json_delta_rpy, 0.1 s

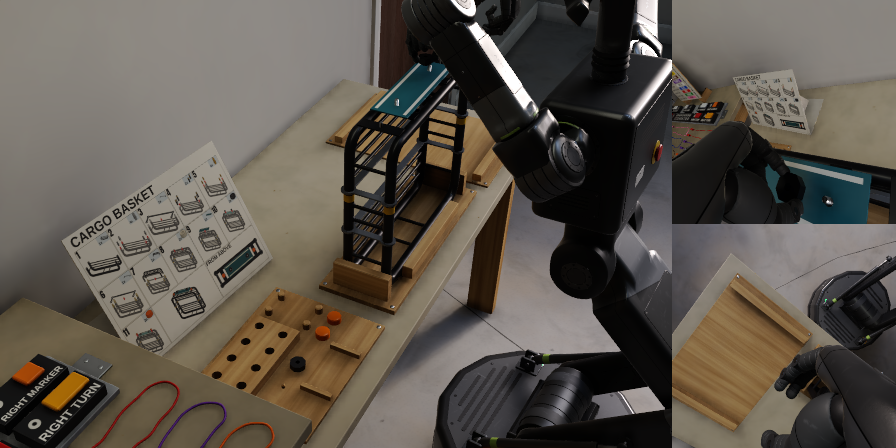R 431 -349 391, 79 8 -61, -61 -6 -79, 41, tips 15 19 124, 24 75 125, 6 75 125, -10 40 66, -21 39 60. L 399 -6 434, 0 0 -100, -66 -75 0, 14, tips 15 -26 125, 15 -66 126, 7 -45 63, -10 -43 56, -22 -42 51. Base. Camera -310 1408 1180, 44 -67 -60, -83 -55 0

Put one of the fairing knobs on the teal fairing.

{"right": {"grip": 0.44}, "left": {"position": {"x": 0.7, "y": -7.5, "z": -2.6}, "rotation": {"roll": -0.1, "pitch": -0.1, "yaw": 0.2}, "grip": 0.00}}
